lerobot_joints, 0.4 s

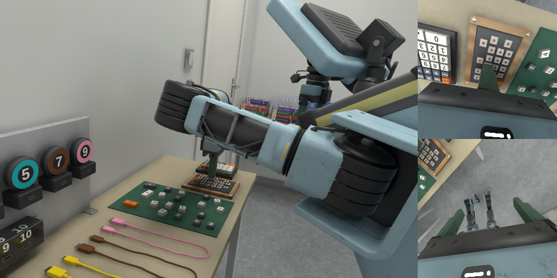R joints 152 43 -81 129 -55 98 -90, 328 -155 234, 0 0 -100, 0 -100 0, 110. L joints 133 17 -104 89 -80 79 -84, 532 44 38, 0 0 -100, -43 90 -1, 0. Torso joints 318. Base. Camera -35 717 398, 64 -72 -27, -73 -68 10
{"right_j1.pos": 152.3, "right_j2.pos": 43.0, "right_j3.pos": -81.1, "right_j4.pos": 128.8, "right_j5.pos": -54.7, "right_j6.pos": 98.0, "right_j7.pos": -90.0, "right_grip.pos": 100, "left_j1.pos": 132.8, "left_j2.pos": 16.6, "left_j3.pos": -103.8, "left_j4.pos": 88.6, "left_j5.pos": -80.1, "left_j6.pos": 79.2, "left_j7.pos": -84.5, "left_grip.pos": 0, "t1.pos": 317.8, "forward.pos": 0.0, "left.pos": 0.0, "turn_left.pos": 0.0}

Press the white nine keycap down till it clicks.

{"right_j1.pos": 152.6, "right_j2.pos": 42.9, "right_j3.pos": -81.0, "right_j4.pos": 128.8, "right_j5.pos": -54.5, "right_j6.pos": 98.0, "right_j7.pos": -89.8, "right_grip.pos": 100, "left_j1.pos": 133.6, "left_j2.pos": 18.1, "left_j3.pos": -103.4, "left_j4.pos": 90.9, "left_j5.pos": -80.0, "left_j6.pos": 79.8, "left_j7.pos": -84.2, "left_grip.pos": 23, "t1.pos": 317.1, "forward.pos": 0.1, "left.pos": -0.1, "turn_left.pos": 0.0}
